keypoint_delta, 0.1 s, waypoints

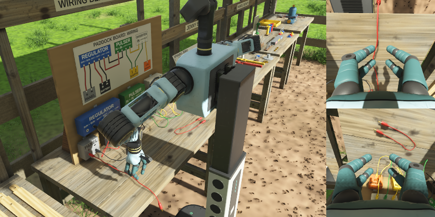R 187 755 1603, -6 100 2, -41 -1 -91, 36, tips 19 -26 131, 19 26 131, -19 26 131, -19 -26 131. L -140 899 978, -1 100 0, -56 0 -83, 23, tips 19 20 131, 19 -19 131, -19 -19 131, -19 20 131. Base. Camera 992, -1 49 87, 100 2 0

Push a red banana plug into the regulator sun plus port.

R500500500498500497502501505t500500500i500500500m500499500r500501500 L527513486496500502495500503t500500500i500499500m500500500r500500500 B500500500
